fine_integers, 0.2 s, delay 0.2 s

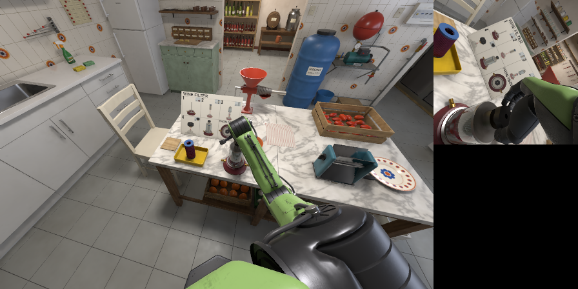R 549 -368 1022, -6 -35 -93, 98 -20 1, 45, tips 14 16 124, 24 77 125, 6 76 124, -10 42 57. Base. Camera 121 -36 1566, 61 -30 -74, -44 -90 0
54904,-36797,102228,22262,18188,-3984,4500,1435,1636,12450,2405,7707,12535,625,7565,12433,-971,4177,5707,0,0,0

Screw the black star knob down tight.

54686,-36573,102001,12721,19773,-5742,2293,1487,2083,12457,2405,7030,12536,625,7018,12522,-972,3980,6599,-1,-3,-1
